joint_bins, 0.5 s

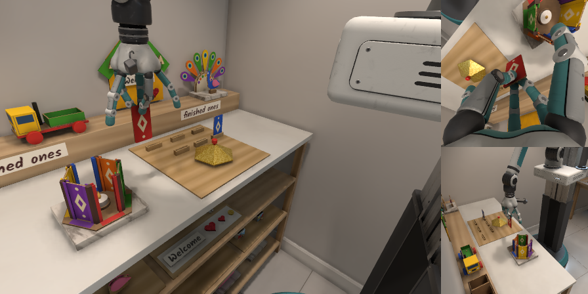R joints -10 40 105 -2 33 23, 585 87 235, 3 -1 -100, 98 -20 3, 1, tips 0 -6 146, 90 -29 145, 6 8 147, -6 7 148, -90 -29 144. Torso joints 885. Base. Camera 138 480 435, 43 -78 -46, -86 -51 6

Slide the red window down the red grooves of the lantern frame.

83 121 126 124 135 176 0 128 128 128 128 128 128 128 128 128 128 128 128 128 128 128 128 128 128 128
